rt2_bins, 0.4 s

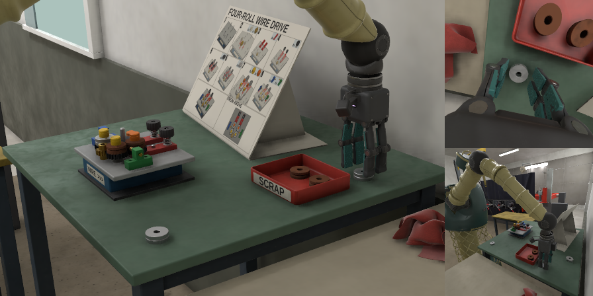R 869 -497 895, 0 -1 -100, 34 94 -1, 49. Base. Camera -263 -1078 1379, 73 60 -34, 62 -78 -5

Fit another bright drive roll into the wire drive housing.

0 128 128 124 128 128 128 142 128 128 128
